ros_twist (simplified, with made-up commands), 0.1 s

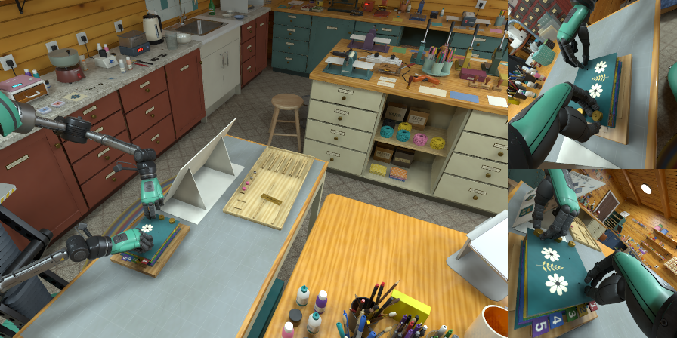R 517 75 82, 32 28 -91, 66 62 42, 2, tips 15 39 124, 23 56 126, 6 56 126, -10 40 66, -21 39 60. L 470 238 79, 0 2 -100, -42 91 2, 16, tips 12 -30 124, 24 -64 126, 6 -59 125, -10 -43 56, -22 -41 51. Base. Camera 988 -568 977, -12 78 -61, 99 16 1

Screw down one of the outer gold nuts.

right_twist: {linear: {x: 0.000, y: 0.000, z: 0.000}, angular: {x: 0.00, y: 0.00, z: 0.00}}
right_gripper: {position: 0.016}
right_thumb: {thumb_x: 0.000, thumb_y: 0.000, thumb_z: 0.000}
right_index: {index_x: 0.000, index_y: 0.000, index_z: 0.000}
right_middle: {middle_x: 0.000, middle_y: 0.000, middle_z: 0.000}
right_ring: {ring_x: 0.000, ring_y: 0.000, ring_z: 0.000}
right_little: {little_x: 0.000, little_y: 0.000, little_z: 0.000}
left_twist: {linear: {x: -0.004, y: -0.002, z: 0.001}, angular: {x: 0.00, y: -0.05, z: 1.91}}
left_gripper: {position: 0.001}
left_thumb: {thumb_x: 0.009, thumb_y: -0.024, thumb_z: 0.005}
left_index: {index_x: -0.006, index_y: 0.039, index_z: 0.000}
left_middle: {middle_x: 0.001, middle_y: -0.006, middle_z: 0.015}
left_ring: {ring_x: 0.001, ring_y: 0.011, ring_z: 0.051}
left_little: {little_x: 0.003, little_y: 0.010, little_z: 0.045}
cmd_vel: {linear: {x: 0.000, y: 0.000}, angular: {z: 0.00}}
